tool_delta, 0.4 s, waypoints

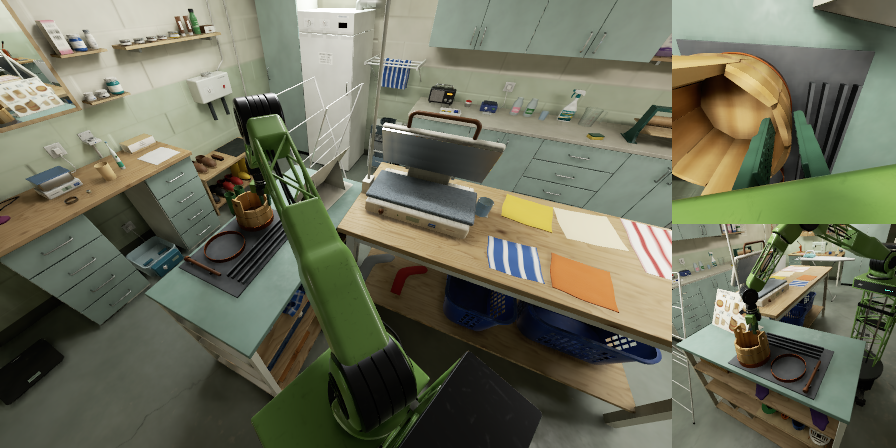R -368 826 1001, -1 100 0, 99 1 -14, 26. Base. Camera 952, 0 70 72, 100 0 0

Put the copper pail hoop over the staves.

R420467467507471547500 B500500500
